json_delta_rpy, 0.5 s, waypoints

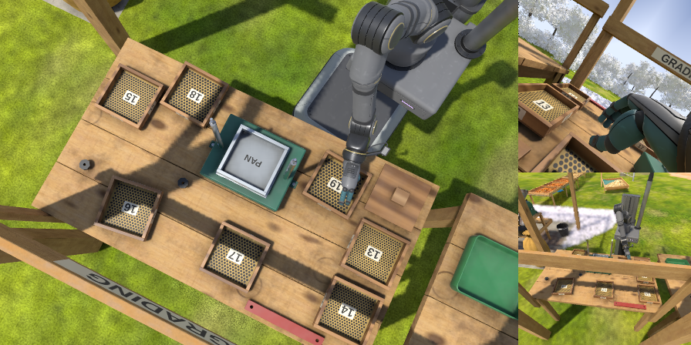R 500 124 103, 41 35 -84, 87 12 48, 25, tips 13 21 105, 18 58 105, 4 58 106. Base. Camera 740 -37 1276, -13 -7 -99, -58 82 1

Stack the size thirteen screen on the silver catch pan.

{"arm": {"position": {"x": 2.2, "y": 132.1, "z": -23.1}, "rotation": {"roll": 3.5, "pitch": 2.5, "yaw": 2.5}, "grip": 0.31, "thumb": {"thumb_x": -0.1, "thumb_y": 0.3, "thumb_z": 0.0}, "index": {"index_x": 0.0, "index_y": 0.6, "index_z": 0.0}, "middle": {"middle_x": 0.0, "middle_y": -0.1, "middle_z": 0.0}}, "base": {"forward": 0.1, "left": -0.1, "turn_left": 0.0}}
